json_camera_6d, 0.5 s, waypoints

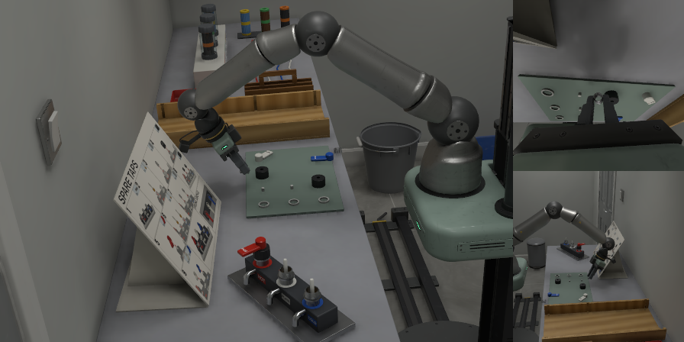R -34 -11 1858, 54 68 49, -24 -44 87, 16. Base. Camera 1710, -8 -88 -46
{"arm": {"position": [-0.034, -0.011, 1.858], "rotation": [-0.807, 0.585, 0.078, -0.235, -0.441, 0.866], "gripper": 0.016}, "base": [0.000, 0.000, 0.000]}

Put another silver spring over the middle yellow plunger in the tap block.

{"arm": {"position": [0.003, 0.047, 1.673], "rotation": [-0.933, 0.229, -0.278, -0.352, -0.414, 0.839], "gripper": 0.010}, "base": [0.000, 0.000, 0.000]}
